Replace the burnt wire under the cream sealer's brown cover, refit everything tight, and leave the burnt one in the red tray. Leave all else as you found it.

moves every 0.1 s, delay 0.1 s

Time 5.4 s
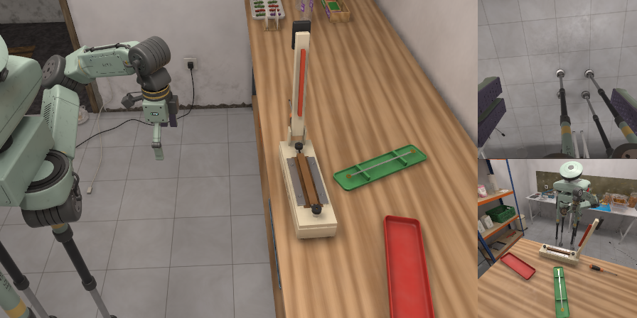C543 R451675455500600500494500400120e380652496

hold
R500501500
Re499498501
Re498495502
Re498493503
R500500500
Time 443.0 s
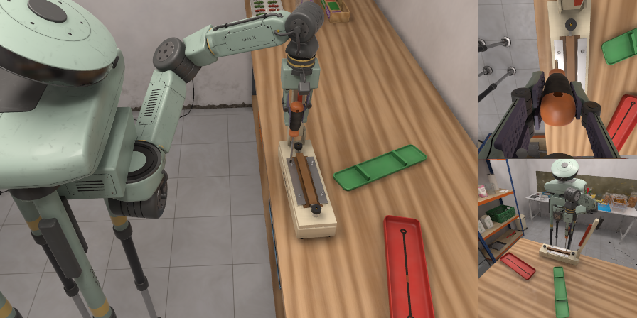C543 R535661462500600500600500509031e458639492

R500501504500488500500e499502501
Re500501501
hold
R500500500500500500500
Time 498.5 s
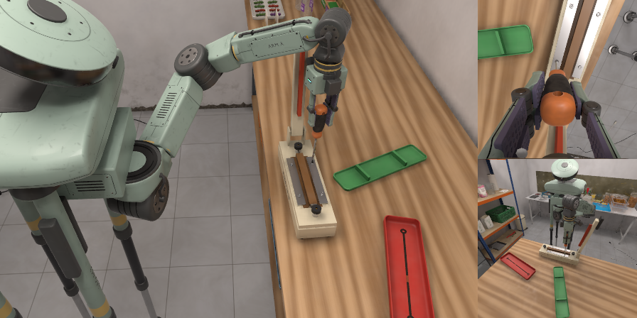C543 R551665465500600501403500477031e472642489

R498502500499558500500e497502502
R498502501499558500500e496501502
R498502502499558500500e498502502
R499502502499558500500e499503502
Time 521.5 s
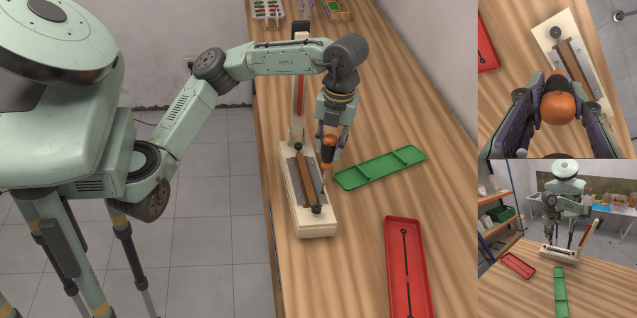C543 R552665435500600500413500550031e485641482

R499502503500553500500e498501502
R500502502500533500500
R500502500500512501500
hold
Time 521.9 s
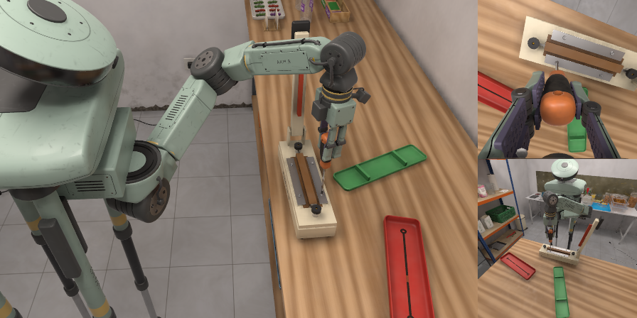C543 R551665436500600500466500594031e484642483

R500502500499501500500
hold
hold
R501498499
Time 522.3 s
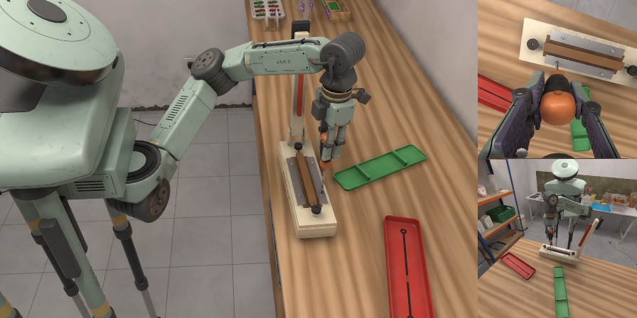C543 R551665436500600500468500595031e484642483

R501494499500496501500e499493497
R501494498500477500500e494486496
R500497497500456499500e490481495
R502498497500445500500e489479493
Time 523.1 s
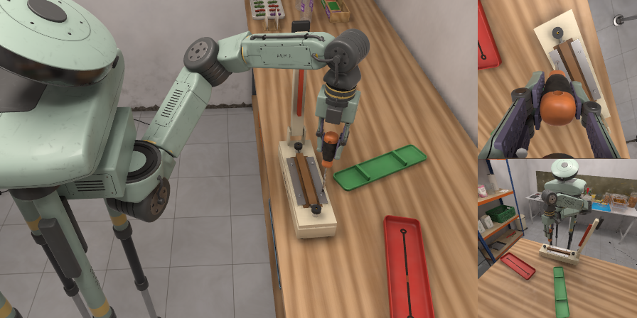C543 R552663434500600500403500526031e480633480

R503500500500443500500e502499498
R503499501500444500500e505505500
R504500502500443500500
R503500503500444500500e501500500
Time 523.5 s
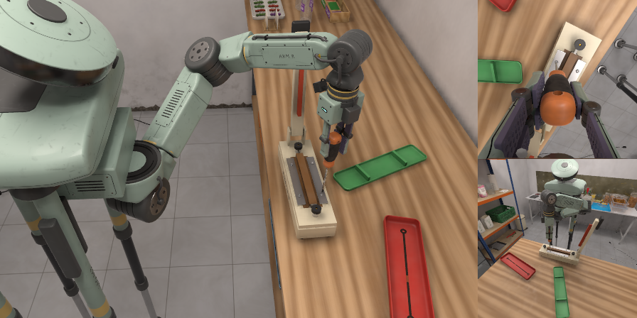C543 R554663434500600500418500443031e481633479

R502499503500444500500e501501501
R502500503500445500500e500501500
R501500503500445500500e500501501
R500500503500444500500e498499501
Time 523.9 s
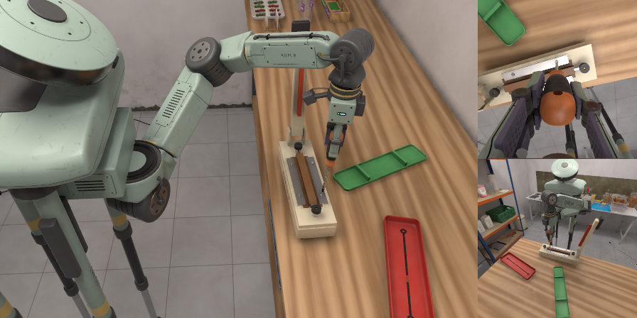C543 R555663436500600500489500401031e481633479

R499500504500443500500e498501502
R498500504500444500500e497499501
R498500503500444500500e497499501
R497499502500444500500e497500501
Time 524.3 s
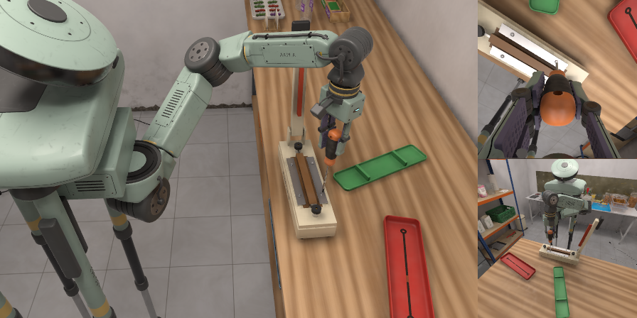C543 R554663437500600500575500434031e480632479

R497499501500444500500e497499501
R496500501500443500500e499502502
R496500500500447500500e496498501
R498501500500466500500
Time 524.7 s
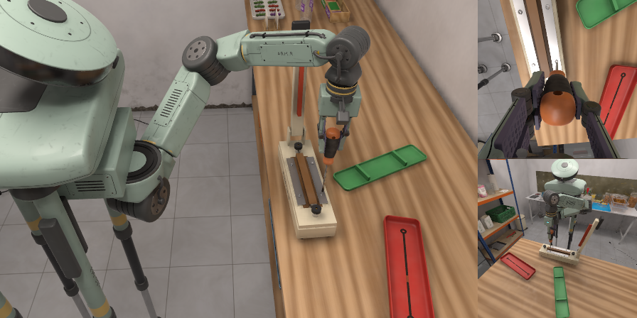C543 R553663438500600500599500513031e479632480

R499501500
R500505500
R501507500500504500500
R502505500500523500500
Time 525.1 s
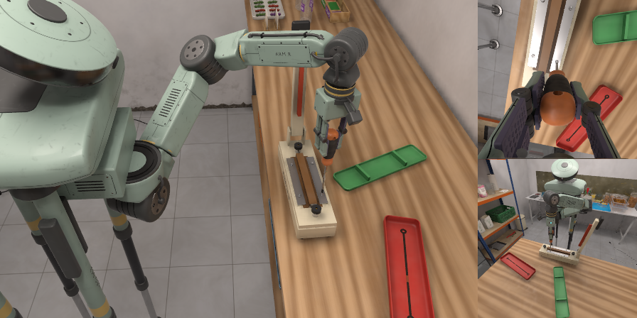C543 R553664438500600500595500531031e478632480

R503502500500545500500e511517505
R504502500499556500500e510514503
R504502499500557500500e510514502
R503502498500558500500e513517502
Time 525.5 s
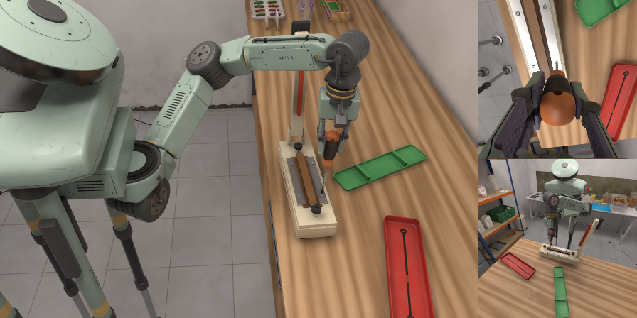C543 R554665438500600500597500477031e482637481

R503502497500558500500e511516502
R502502497500558500500e505506500
R501502497500557500500e503502499
R501502497500556500500e501501500
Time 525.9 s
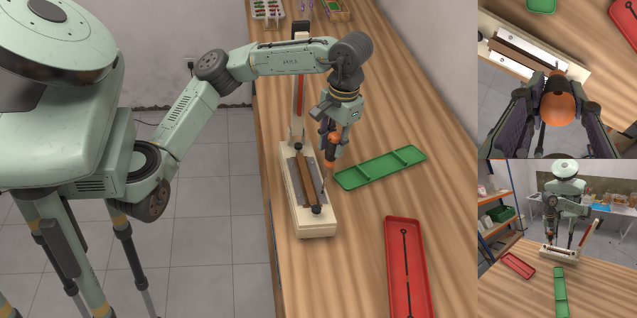C543 R555665436500600500545500411031e486642481

R500502497500557500500e502502500
R499502497500556500500e501501500
R498502497500557500500e500502501
R498502497500557500500e499501501
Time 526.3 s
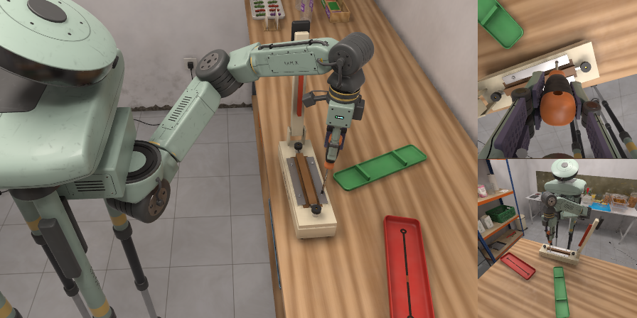C543 R554665435500600500463500407031e487642481

R498502498499558500500e497499501
R497502499499557500500e498501502
R497502499499558500500e495499503
R497502500500557500500e498503503
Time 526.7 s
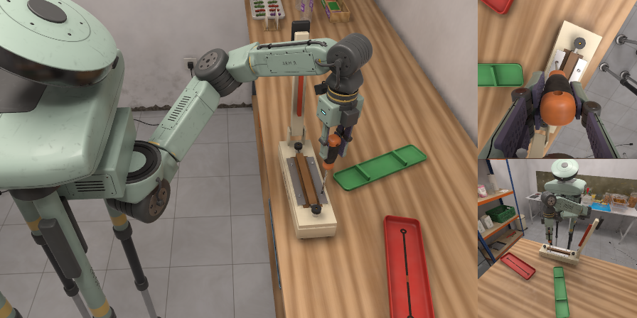C543 R553665434500600500405500468031e486642481

R497502501499557500500e497502503
R497502502499558500500e498504503
R497502502499558500500e496502503
R498502502500557500500e497500502
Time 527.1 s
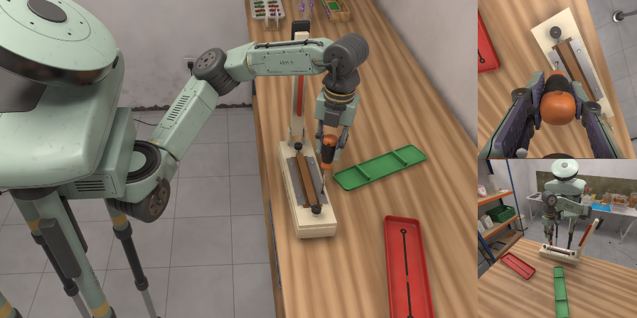C543 R552665435500600500413500550031e485642482

R499502503500553500500e497500502
R500502502499534500500
R501502501499512501500
hold
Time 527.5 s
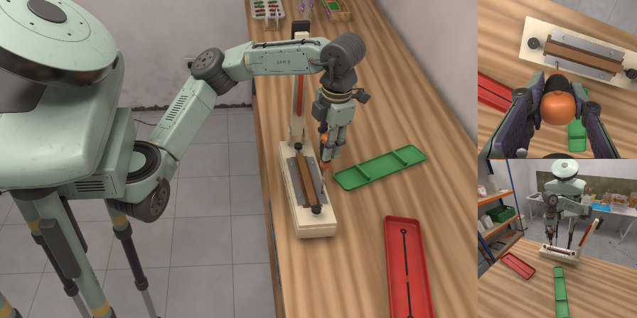C543 R551665436500600500466500594031e484642483

hold
R500498500
R500494499499497500500
R500494498500477500500e494487497
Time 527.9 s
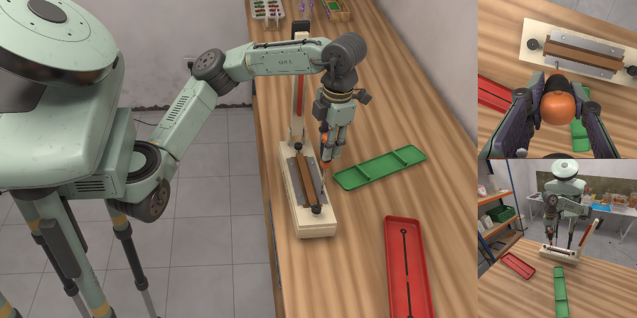C543 R551665436500600500468500595031e484642483

R501496497500455500500e489479495
R502498497500446500500e488478494
R503500498500443500500
R503500499500443500500e497492496
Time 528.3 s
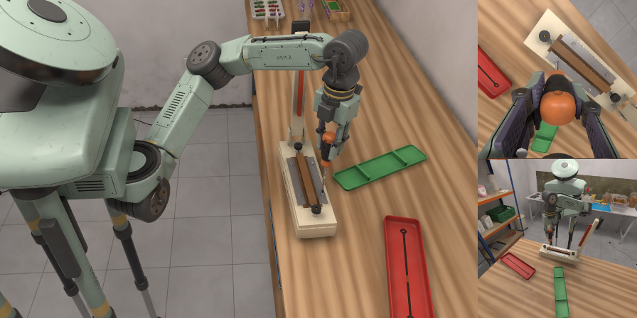C543 R552663435500600500423500563031e481635480

R503500499500443500500e501499498
R503500499500445500500e502499498
R503499500500445500500e503501499
R503499500500444500500e503501499
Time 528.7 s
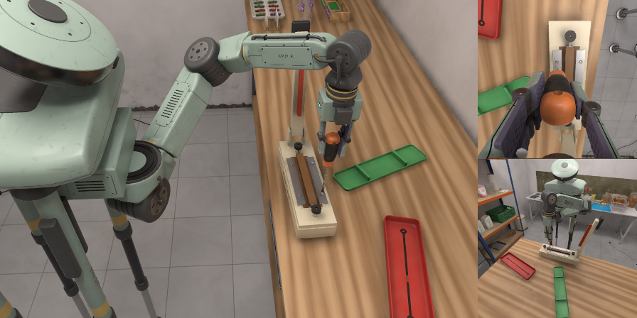C543 R553664434500600500401500483031e481632479

R504500501500444500500e501499499
R503500503500443500500e502501500
R502500503500443500500
R501500503500444500500e500500500
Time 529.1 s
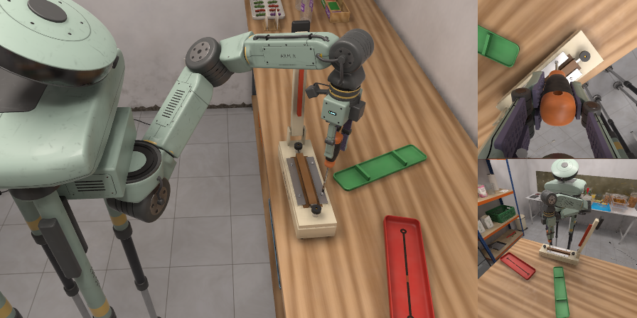C543 R554663435500600500448500414031e482633479

R501499503500444500500e500501501
R500500504500443500500e499501501
R499500504500443500500e500504502
R498500503500445500500e498501502
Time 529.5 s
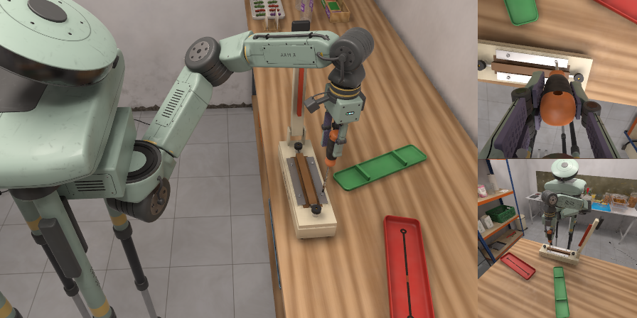C543 R555663436500600500531500405031e481632479

R498500503500443500500e498499501
R497500503500443500500e498499501
R497500502500444500500e497499501
R497499501500444500500e498500501
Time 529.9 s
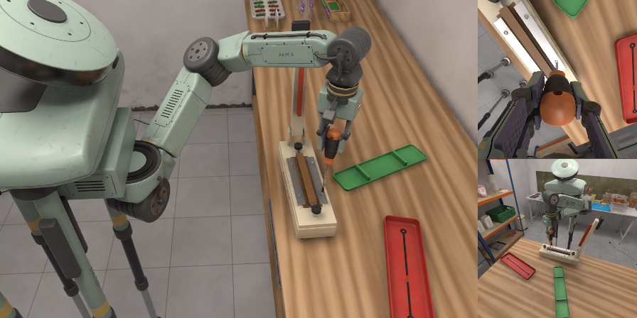C543 R554664438500600500592500461031e480633480

R497499500500447500500
R498501500500467500500e496497500
R499502500500489500500
R500505500
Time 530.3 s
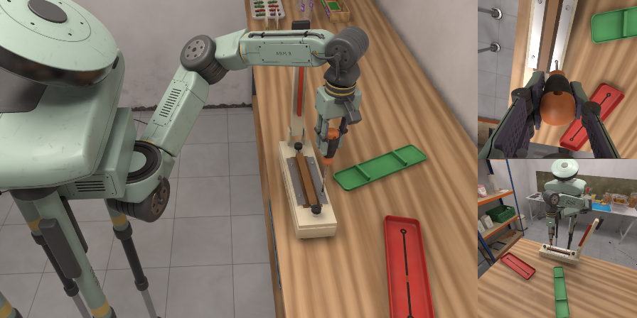C543 R553664438500600500595500531031e478632480

R500507500500504500500
R501504500500523500500
R503502500500545500500e511516504
R504502500500555501500e511514502
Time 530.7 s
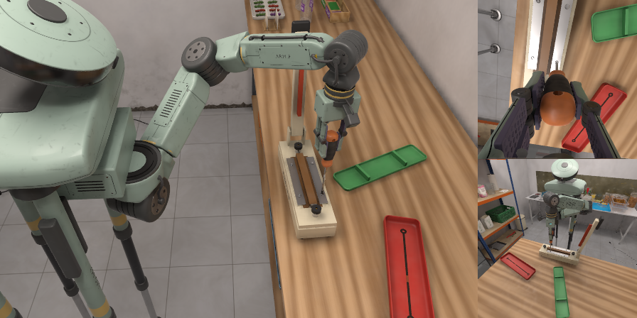C543 R553665438500600500598500517031e479634481

R504502499500557500500e511514502
R503502498500557500500e513517502
R503502497500558500500e508510501
R502502497500557500500e504505500
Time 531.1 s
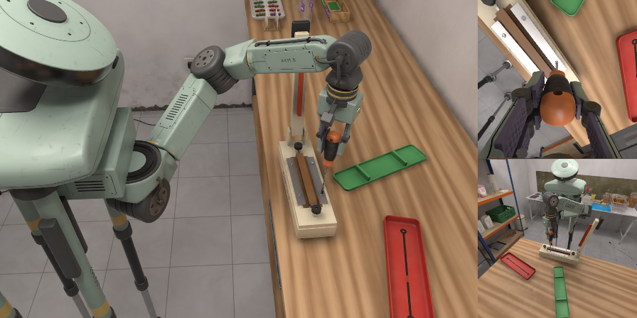C543 R554665437500600500579500438031e485641482

R501502497500558500500e503502499
R501502496500558500500e502502500
R500502496500557500500e500500500
R499502496500558500500e501502500
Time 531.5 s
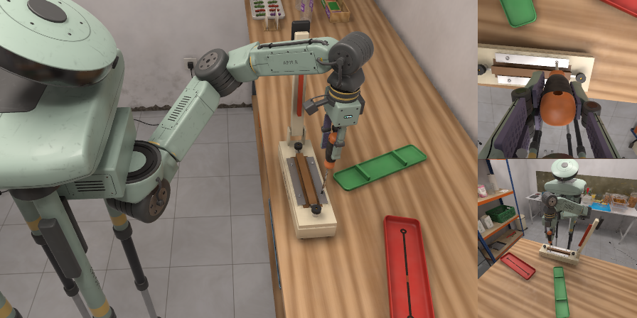C543 R555665435500600500494500400031e486641481

R499502497500556500500e500502501
R498502498499558500500e500503502
R497502498499558500500e496499502
R497502499500556500500e498503502
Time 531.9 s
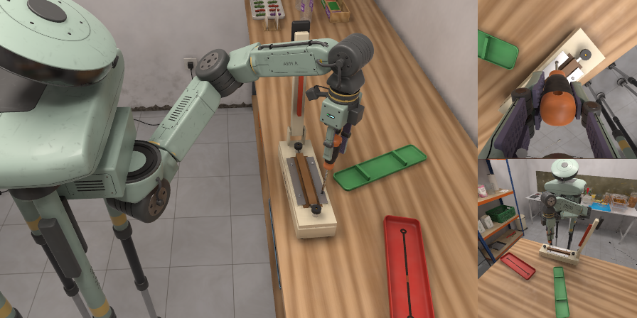C543 R554665434500600500427500432031e487642481

R497502499500557500500e498501502
R497502500500557500500e499502502
R497502501499557500500e496500503
R498502502499556500500e496500502
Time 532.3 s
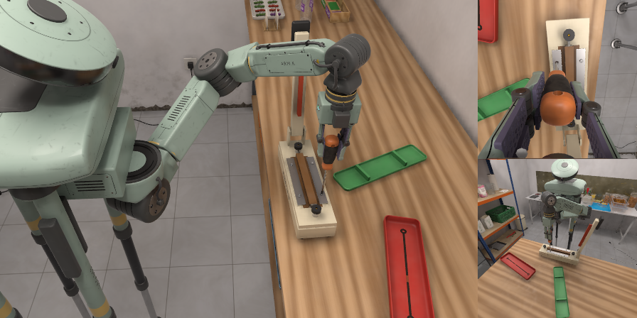C543 R552665434500600501402500520031e485642482

R498502502500558500500e497502503
R498502502500559500500e496500502
R499502503499554500500e497502503
R499502502499534500500
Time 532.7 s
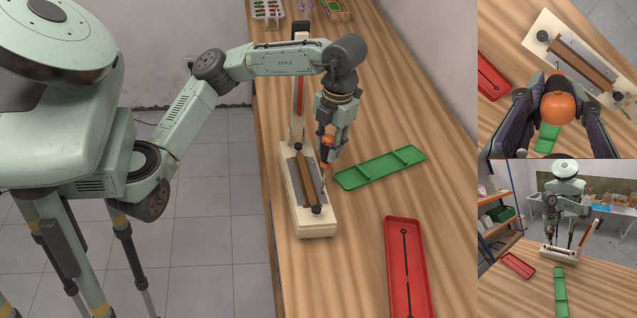C543 R551665435500600501442499581031e484641482

hold
hold
hold
R501498500
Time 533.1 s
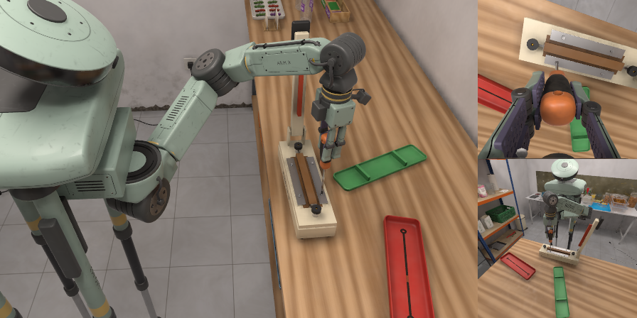C543 R551665436500600501468500595031e484643483

R501494500499497501500
R501494498500477500500e495487496
R501497497500455500500e490480495
R501498497500446500500
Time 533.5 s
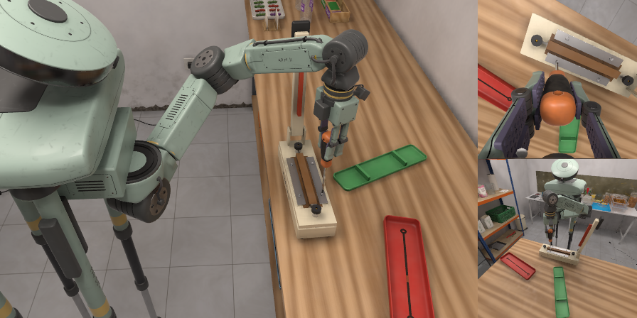C543 R551664435500600500446500584031e484640482

R502499497500444500500e489479493
R503500498500444500500e495488495
R503499499500444499500e502499498
R504500500500445500500e502500498
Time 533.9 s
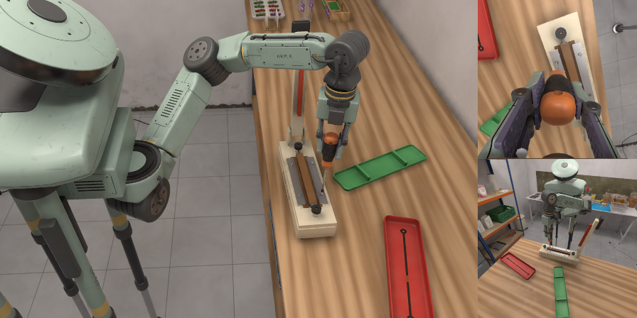C543 R552664434500600500401500515031e480632479

R504500500500443500500e504501498
R503500501500444500500e502498498
R503500502500442500500e501499499
R503499503500444500500e501500500
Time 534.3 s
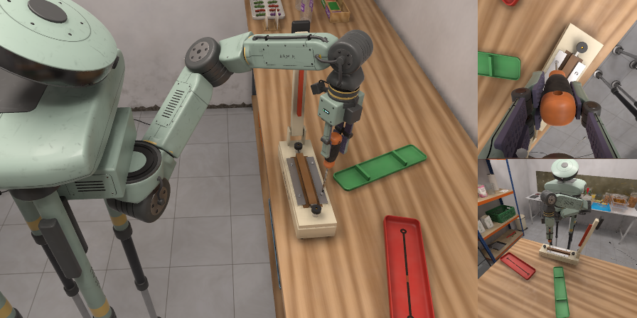C543 R554664434500600500424500436031e481632479

R503500503500443500500e501500500
R501500503500444500500e502503501
R500500503500443500500e500502501
R500500503500443500500e499500501
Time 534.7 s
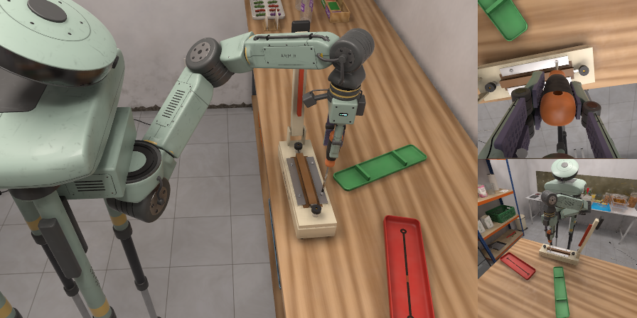C543 R555664436500600500499500400031e482633479

R499500504500443500500e499501501
R499500504500443500500e497499501
R498500503500444500500e498501502
R497499502500444500500
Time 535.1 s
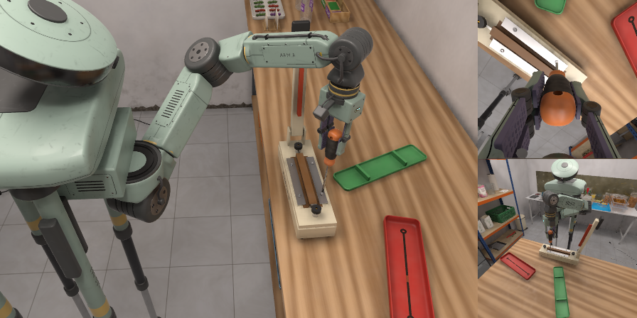C543 R555664437500600500575500434031e481633479

R497500502500445500500e496499501
R496499501500443500500e498501502
R497500500500447500500e498501502
R498500500500467500500
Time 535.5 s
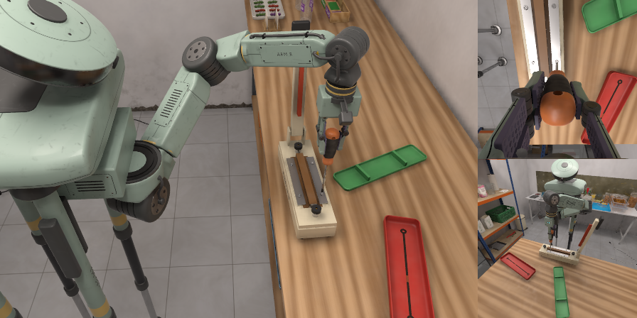C543 R553664438500600500599500512031e479633480

R499502500
R500505500500498500500
R500507500500503500500
R501505500500521500500
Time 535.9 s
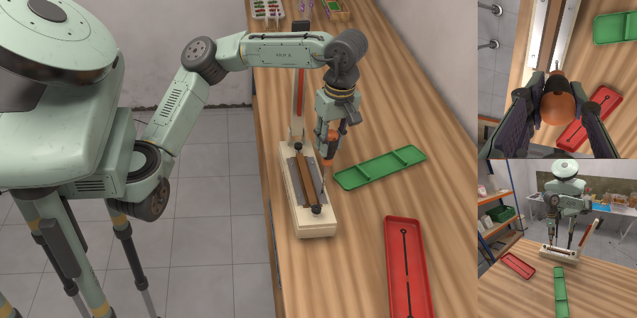C543 R553665438500600500595500531031e479633481

R503502500500541500500
R504502500500550501500e510513502
R504502499500553500500e509511501
R503502498500552500500e510514502
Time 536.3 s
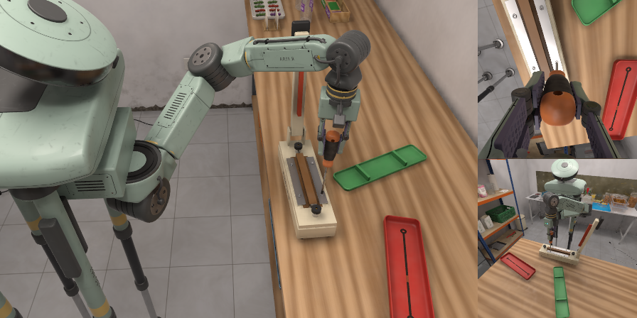C543 R554665438500600500596500472031e482638482

R503502498500552500500e510513501
R502502497500553500500e504505500
R501502497500552500500e504505500
R501502497500552500500e502501499
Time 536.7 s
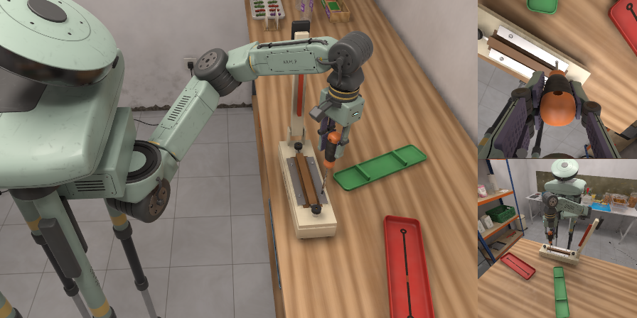C543 R555666436500600500548500412031e486642482

R501502497500553500500e502502499
R500502497500552500500e499499500
R499502497500553500500e500501501
R498502497500554500500e497498501
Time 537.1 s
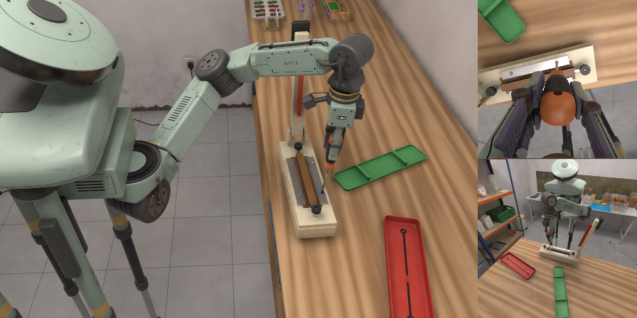C543 R555666435500600500473500404031e487642481

R498502497500549500500e499501501
R499502498500531500500
R500502499500513500500
R501502500499504500500
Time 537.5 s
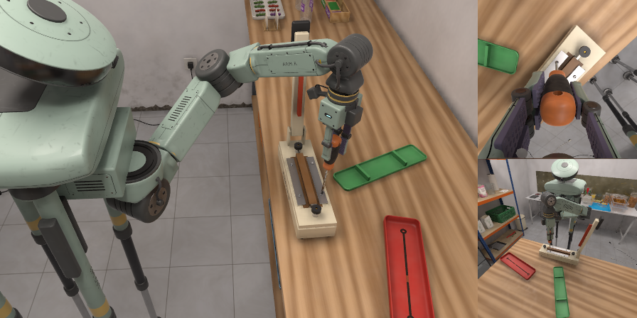C543 R554666434500600501427500432031e487642481

hold
R500502500500505500500
R499502499500521500500e495496501
R498502499500535500500e496497501
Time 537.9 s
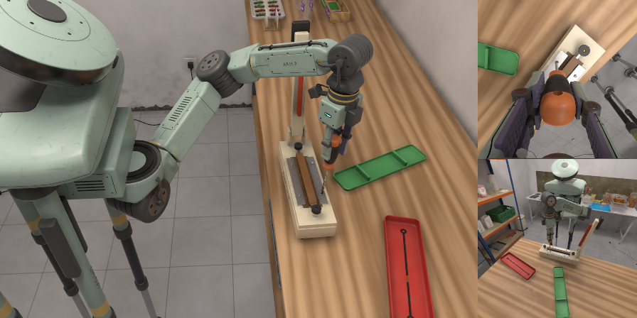C543 R554666434500600500419500442031e486642481

R499502499500528500500
hold
R501502500499501500500
R500502500499497500500
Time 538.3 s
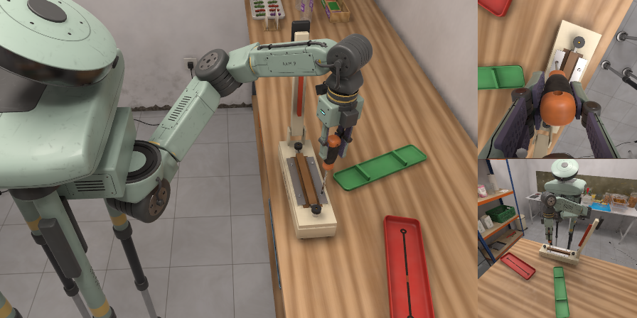C543 R553666434500600500408500461031e486642481

R500501499
R501500499500499500500
R501498499
R500497500
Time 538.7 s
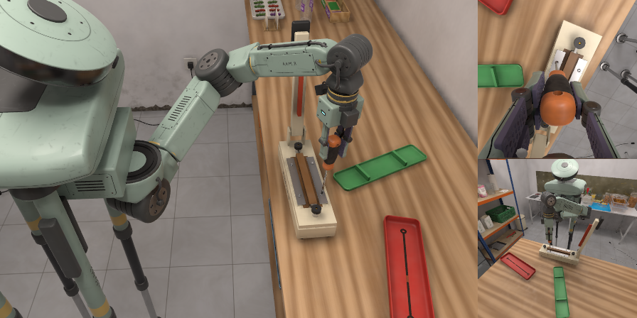C543 R553666434499600501409500459031e486642481

R500495500
R500495500
R500495500
R500496500
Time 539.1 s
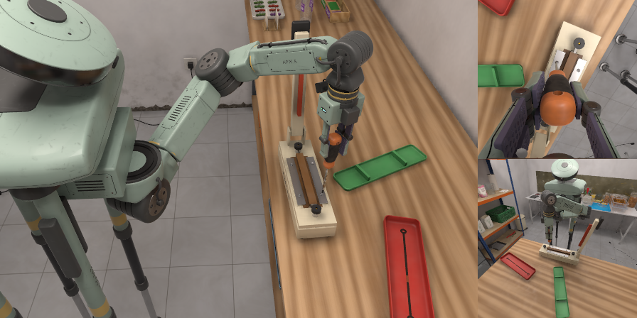C543 R554664434500600500409500459031e487641481

hold
R500499500
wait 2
R498489502e496492498
R493481505
